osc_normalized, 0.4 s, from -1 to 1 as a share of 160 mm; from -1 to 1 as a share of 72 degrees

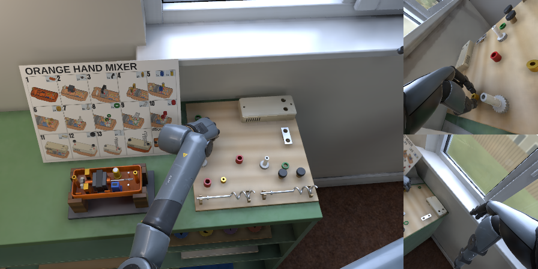R 421 -331 405, 0 0 -100, 100 0 0, 96, tips 17 -13 122, 29 106 123, 6 107 125, -18 107 121. L 631 100 31, 26 -6 -96, -25 96 -13, 2, tips 17 -34 123, 25 -60 124, 6 -44 67, -13 -41 60. Camera 104 381 1011, 48 -24 -84, -41 -91 4

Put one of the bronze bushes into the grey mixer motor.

[0.000, 0.000, 0.000, 0.000, 0.000, 0.000, -1.00, 0.000, 0.000, 0.000, 0.000, 0.000, 0.000, 0.000, 0.000, 0.000, 0.000, 0.000, 0.000, -0.036, 0.186, 0.254, 0.000, 0.000, 0.000, 1.00, 0.000, 0.000, 0.000, 0.000, 0.000, 0.000, 0.000, 0.000, 0.000, 0.000, 0.000, 0.000]
